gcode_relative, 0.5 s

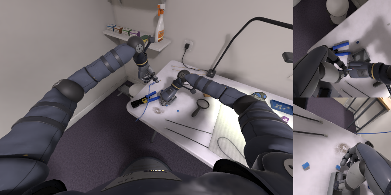R 495 -182 754, 0 0 -100, -45 89 0, 14, tips 16 19 107, 19 51 107, 7 44 74, -10 40 66, -22 39 60. L 542 -102 936, -38 -66 -65, -58 -38 72, 0, tips 16 -39 124, 17 -51 125, 7 -45 63, -10 -43 56, -22 -42 50. Base. Head -6 52. Camera 125 -8 1319, 62 -6 -78, -10 -100 0

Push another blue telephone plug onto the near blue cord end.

T1 G91 G1 X0.0 Y0.0 Z0.0 A0.0 B0.0 C0.0 S3.7
T1 M100 (thumb) 0.5 8.2 0.0
